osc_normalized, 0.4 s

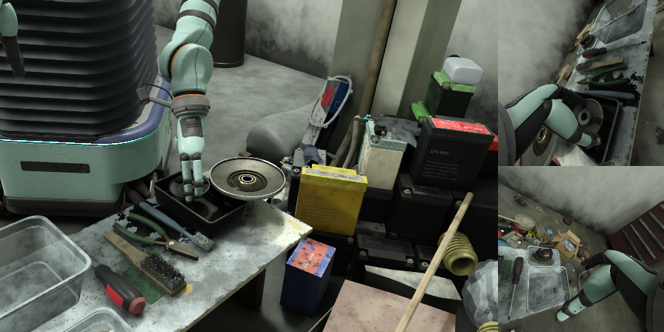R 551 100 470, 0 0 -100, 100 0 0, 81, tips 13 -10 103, 18 89 104, 3 90 105. L 386 289 245, 0 0 -100, -97 -24 0, 65, tips 12 -3 104, 18 -81 106, 4 -80 106. Camera 989 337 637, -86 8 -50, 5 100 8

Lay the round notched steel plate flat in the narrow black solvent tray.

[0.000, 0.000, 0.000, 0.000, 0.000, 0.000, -1.00, 0.000, 0.000, 0.000, 0.000, 0.000, 0.000, 0.000, 0.000, 0.000, 0.021, 0.028, -0.153, 0.000, 0.000, 0.000, -0.24, 0.000, 0.000, 0.000, 0.000, 0.000, 0.000, 0.000, 0.000, 0.000]
